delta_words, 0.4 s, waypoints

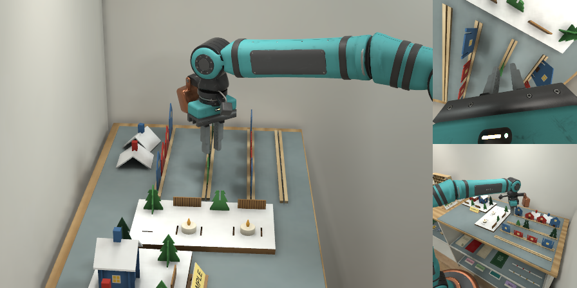R 3 762 1562, 0 100 0, -82 0 -58, 24. Base. Camera 893, 1 44 90, 100 -2 0

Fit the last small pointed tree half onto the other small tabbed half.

R left 8 down 17 away 48 cw 26 B500500500
